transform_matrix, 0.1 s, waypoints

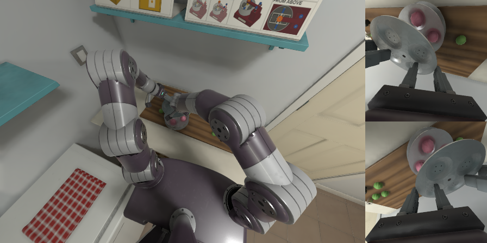R 433 145 206, 51 4 -86, 33 91 24, 41. L 478 269 213, 40 -36 -84, 33 92 -23, 41. Base. Head 18 57. Camera 8 23 770, 51 16 -84, 30 -95 0
right matrix: -0.795 0.332 0.507 0.433 0.408 0.912 0.042 0.145 -0.448 0.241 -0.861 0.206; gripper: 0.041
left matrix: -0.854 0.328 0.403 0.478 0.183 0.916 -0.357 0.269 -0.486 -0.231 -0.843 0.213; gripper: 0.041
base: 0.000 0.000 0.000
head: 0.307 1.000

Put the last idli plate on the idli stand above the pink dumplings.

right matrix: -0.796 0.329 0.508 0.433 0.411 0.910 0.054 0.147 -0.444 0.252 -0.860 0.207; gripper: 0.040
left matrix: -0.858 0.329 0.395 0.477 0.181 0.912 -0.367 0.266 -0.481 -0.244 -0.842 0.211; gripper: 0.040
head: 0.304 1.000
